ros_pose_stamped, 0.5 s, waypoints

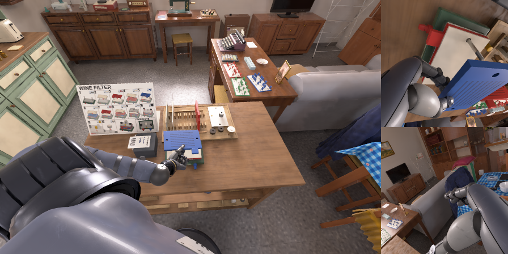R 408 -452 565, 61 63 -48, 78 -59 22, 96, tips 15 -12 123, 21 106 124, 4 106 125, -13 107 122, -28 104 102. L 411 294 145, 99 15 -5, 4 3 100, 6, tips 15 -37 124, 24 -57 125, 10 -58 125, -10 -43 56, -22 -42 51. Base. Head 35 51. Camera 113 43 782, 52 36 -78, 57 -82 0
right_pose: {position: {x: 0.4077, y: -0.4517, z: 0.5654}, orientation: {x: -0.744, y: -0.432, z: -0.491, w: 0.138}}
right_gripper: {position: 0.0960}
right_thumb: {thumb_x: 0.0149, thumb_y: -0.0120, thumb_z: 0.1231}
right_index: {index_x: 0.0211, index_y: 0.1056, index_z: 0.1242}
right_middle: {middle_x: 0.0039, middle_y: 0.1063, middle_z: 0.1253}
right_ring: {ring_x: -0.0126, ring_y: 0.1067, ring_z: 0.1216}
right_little: {little_x: -0.0282, little_y: 0.1043, little_z: 0.1022}
left_pose: {position: {x: 0.4114, y: 0.2943, z: 0.1454}, orientation: {x: 0.464, y: 0.555, z: 0.518, w: 0.457}}
left_gripper: {position: 0.0055}
left_thumb: {thumb_x: 0.0148, thumb_y: -0.0367, thumb_z: 0.1239}
left_index: {index_x: 0.0242, index_y: -0.0566, index_z: 0.1254}
left_middle: {middle_x: 0.0103, middle_y: -0.0580, middle_z: 0.1254}
left_ring: {ring_x: -0.0099, ring_y: -0.0428, ring_z: 0.0555}
left_little: {little_x: -0.0219, little_y: -0.0420, little_z: 0.0508}
base: {forward: 0.0000, left: 0.0000, turn_left: 0.000}
head: {pan: 0.605, tilt: 0.887}

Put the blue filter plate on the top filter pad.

right_pose: {position: {x: 0.4074, y: -0.4519, z: 0.5655}, orientation: {x: -0.744, y: -0.432, z: -0.491, w: 0.138}}
left_pose: {position: {x: 0.4117, y: 0.2937, z: 0.1451}, orientation: {x: 0.462, y: 0.564, z: 0.495, w: 0.472}}
left_gripper: {position: 0.0000}
left_thumb: {thumb_x: 0.0168, thumb_y: -0.0704, thumb_z: 0.1065}
left_index: {index_x: 0.0208, index_y: -0.0409, index_z: 0.1188}
left_middle: {middle_x: 0.0049, middle_y: -0.0400, middle_z: 0.1154}
left_ring: {ring_x: -0.0100, ring_y: -0.0427, ring_z: 0.0557}
left_little: {little_x: -0.0214, little_y: -0.0416, little_z: 0.0512}
